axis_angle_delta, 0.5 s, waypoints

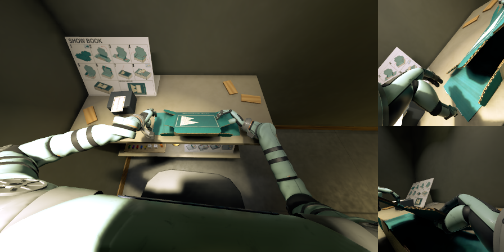R 441 -100 73, -8 88 -46, 87 29 41, 1, tips 11 34 103, 16 44 103, 4 52 106. L 396 216 77, 14 -1 -99, -99 8 -14, 60, tips 13 -3 105, 17 -76 106, 3 -76 105. Base. Head 6 56. Camera 108 7 603, 47 5 -88, 10 -100 -1

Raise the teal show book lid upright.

right position: 4.7 0.5 3.2; rotation: 0.09 0.91 -0.41 16.6; gripper: 0.0; thumb: 0.5 2.1 -1.1; index: 0.1 -1.0 -0.5; middle: 0.0 -1.1 -0.5
left position: 0.0 0.0 0.0; gripper: 6.0; thumb: 0.0 -0.1 0.0; index: 0.0 0.0 0.0; middle: 0.0 0.0 0.0
base: 0.0 0.0 0.0
